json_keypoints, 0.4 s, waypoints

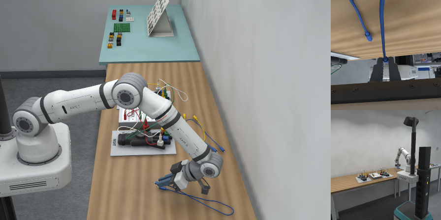R 492 -191 70, -68 44 -59, -50 -86 -6, 11. Base. Camera 247 -1302 1051, 19 84 -51, 98 -22 1
{"arm": {"points": [573.7, -243.0, 141.0, 500.0, -177.4, 70.9, 484.6, -203.8, 69.1]}, "base": [0.0, 0.0, 0.000]}

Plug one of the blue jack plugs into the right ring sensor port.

{"arm": {"points": [584.3, -191.3, 213.7, 507.8, -135.0, 139.6, 505.1, -153.8, 131.0]}, "base": [0.0, 0.0, 0.001]}
